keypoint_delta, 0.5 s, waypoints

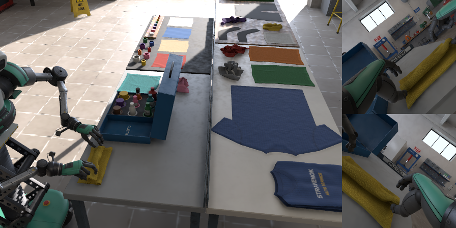R -391 1157 1114, 59 80 10, 79 -60 14, 48, tips 15 16 124, 24 79 125, 7 79 125, -10 40 66, -21 39 59. L -397 1155 1335, 55 80 -23, -73 60 32, 47, tips 15 -16 124, 24 -78 126, 6 -78 125, -10 -40 66, -21 -39 59. Base. Camera 2002, 0 58 81, 100 0 0

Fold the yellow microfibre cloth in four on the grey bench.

R509470505437520490473536496t500493500i500506500m500505500r500500500l500500500 L515469492439519526474535511t500507500i500494500m500494500r500500499l500500500 B500500500
